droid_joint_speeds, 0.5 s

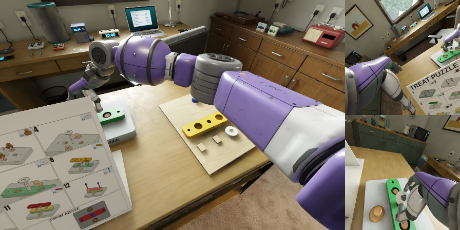R joints 111 15 -79 62 93 -56 -3, 628 60 93, -18 17 -97, 66 75 1, 23, tips 16 20 106, 17 73 107, 6 44 67, -10 42 60. L joints 143 82 -70 105 89 -95 23, 452 398 348, 0 0 -100, -100 0 0, 96, tips 15 12 123, 21 -106 124, 4 -106 125, -13 -107 122. Torso joints 358. Base. Head -27 45. Camera 178 -37 439, 62 -32 -71, -46 -89 0

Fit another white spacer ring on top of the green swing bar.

[-0.02, 0.01, 0.00, 0.01, -0.01, 0.01, 0.00, 0.78, 0.000, 0.000, 0.000, 0.000, 0.000, 0.000, 0.000, 0.000, 0.000, 0.000, 0.000, 0.000, 0.00, 0.00, 0.00, 0.00, 0.00, 0.00, 0.00, 0.00, 0.000, 0.000, 0.000, 0.000, 0.000, 0.000, 0.000, 0.000, 0.000, 0.000, 0.000, 0.000, 0.000, 0.000, 0.000, 0.000, 0.00, 0.00]
